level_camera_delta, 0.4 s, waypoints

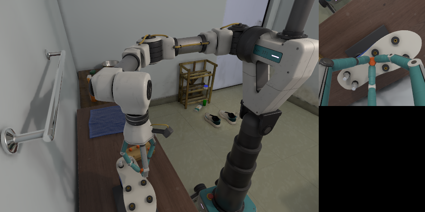R -57 481 373, 1 100 0, -64 0 -76, 11, tips 0 -11 198, 11 6 199, -10 6 198. Base. Camera 701, 0 54 84, 100 0 0

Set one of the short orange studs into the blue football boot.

R500504492500488501489t500512496i484491493m515492493 B500501500
